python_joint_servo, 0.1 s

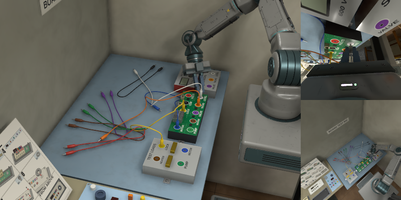R joints 78 69 49 102 148 -69 48, 360 -213 69, -32 57 -76, -87 -49 0, 10. Torso joints 607. Base. Camera 215 1172 1008, 21 -78 -58, -96 -26 1
arm.servo_j([1.359, 1.212, 0.855, 1.787, 2.577, -1.211, 0.841])
arm.gripper.move(0.010)
torso.move(0.607)
base.move(0.000, 0.000, 0.000)

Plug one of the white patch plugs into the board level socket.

arm.servo_j([1.349, 1.235, 0.838, 1.775, 2.562, -1.194, 0.839])
arm.gripper.move(0.000)
